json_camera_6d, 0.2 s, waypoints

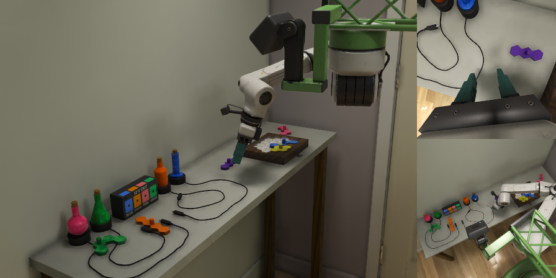R 96 57 1614, -29 89 36, 13 -34 93, 46. Base. Camera 1484, -4 -94 -34
{"arm": {"position": [0.096, 0.057, 1.614], "rotation": [-0.948, -0.318, 0.017, 0.130, -0.339, 0.932], "gripper": 0.046}, "base": [0.000, 0.000, 0.000]}

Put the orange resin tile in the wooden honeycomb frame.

{"arm": {"position": [0.027, 0.090, 1.539], "rotation": [-0.949, -0.261, -0.178, -0.087, -0.328, 0.941], "gripper": 0.046}, "base": [0.000, 0.000, 0.000]}
